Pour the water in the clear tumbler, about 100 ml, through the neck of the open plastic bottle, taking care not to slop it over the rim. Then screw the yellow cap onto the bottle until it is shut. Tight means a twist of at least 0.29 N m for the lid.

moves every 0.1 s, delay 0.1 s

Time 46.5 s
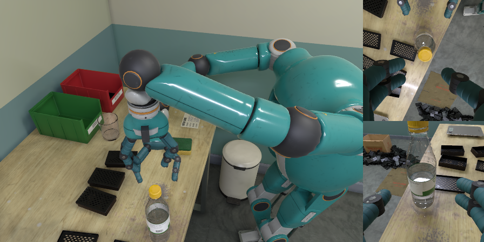C539 R477654378502541409400500498084t500449645i512550647m488550647e512629497 L478613355500600500600500507046t500532646i512469646m488469646e546581343

hold
hold
hold
hold
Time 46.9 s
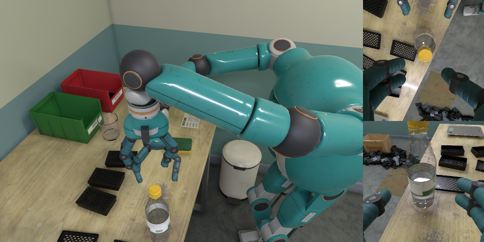C539 R477654378502541409400500498084t500449645i512550647m488550647e512629497 L478613355500600500600500507046t500532646i512469646m488469646e546581343

done
